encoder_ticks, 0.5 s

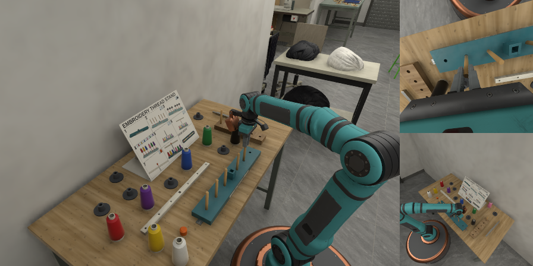R joints 40 -17 123 0 74 -34, 378 -265 132, 0 0 -100, 10 99 0, 11. Base. Camera 127 733 883, 37 -74 -57, -89 -45 1
2502,1857,3443,2047,2891,1660,11,0,0,2048

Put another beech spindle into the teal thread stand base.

2503,1861,3457,2047,2872,1660,0,0,0,2048
